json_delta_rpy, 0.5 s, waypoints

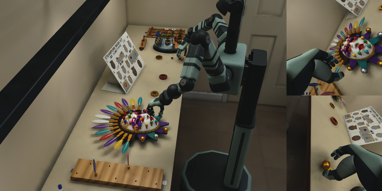R 422 -543 44, 0 0 -100, 60 80 0, 43, tips 12 12 104, 20 67 105, 5 68 105, -8 34 56. L 353 437 241, 0 1 -100, -98 18 0, 27, tips 13 -20 104, 18 -58 105, 3 -59 105, -10 -59 102. Base. Camera 21 1615 1249, 26 -76 -59, -95 -31 -1

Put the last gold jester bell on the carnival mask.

{"right": {"position": {"x": 0.3, "y": 0.4, "z": -21.1}, "rotation": {"roll": 0.0, "pitch": -0.1, "yaw": 0.0}, "thumb": {"thumb_x": 0.1, "thumb_y": -0.3, "thumb_z": 0.0}, "index": {"index_x": 0.0, "index_y": 0.2, "index_z": 0.0}, "middle": {"middle_x": 0.0, "middle_y": 0.1, "middle_z": 0.0}, "ring": {"ring_x": 0.0, "ring_y": 0.0, "ring_z": 0.1}}, "left": {"position": {"x": -0.1, "y": 0.2, "z": -0.1}, "thumb": {"thumb_x": 0.0, "thumb_y": 0.3, "thumb_z": 0.0}, "index": {"index_x": 0.0, "index_y": -0.4, "index_z": 0.0}, "middle": {"middle_x": 0.0, "middle_y": -0.1, "middle_z": 0.0}, "ring": {"ring_x": 0.0, "ring_y": -0.2, "ring_z": 0.6}}}
